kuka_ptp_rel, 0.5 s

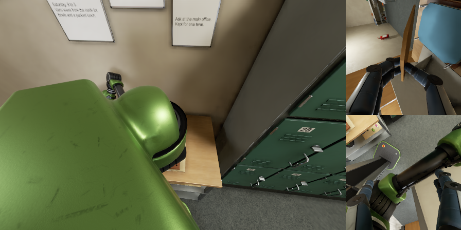R joints 23 82 133 -20 108 18, 236 -244 1355, 1 0 -100, 60 -80 1, 126, tips 0 -75 146, 12 74 147, -12 74 147. L joints 98 56 51 148 113 -120, -185 862 1022, -92 -1 -39, 37 -33 -87, 0, tips 0 9 144, 12 -8 146, -12 -8 147. Torso joints 548. Base. Head 66 46. Camera 65 76 1555, 28 63 -72, 91 -41 0

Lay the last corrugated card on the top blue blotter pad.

L: PTP_REL {A1 -1.72, A2 -6.71, A3 -0.19, A4 -4.16, A5 -10.03, A6 7.56}
